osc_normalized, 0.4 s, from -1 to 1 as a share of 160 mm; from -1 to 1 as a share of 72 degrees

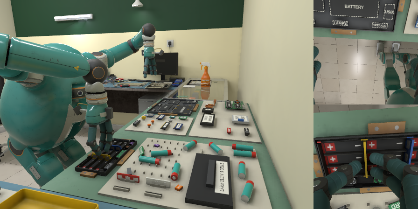R 419 -317 40, -1 2 -100, 1 100 2, 11, tips 0 -15 145, 12 14 146, -12 14 146. L 367 313 203, 0 0 -100, 0 -100 0, 126, tips 0 75 145, 12 -74 147, -12 -74 147. Base. Camera 767 -859 327, -29 93 -24, 96 29 -2

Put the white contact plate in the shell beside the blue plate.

[0.388, -0.162, 0.203, -0.007, -0.006, -0.001, 0.82, 0.000, 0.000, 0.000, 0.000, 0.000, 0.000, 0.000, 0.000, 0.000, 0.000, 0.000, 0.000, 0.000, 0.000, 0.000, -1.00, 0.000, 0.000, 0.000, 0.000, 0.000, 0.000, 0.000, 0.000, 0.000, 0.000, 0.000, 0.000]
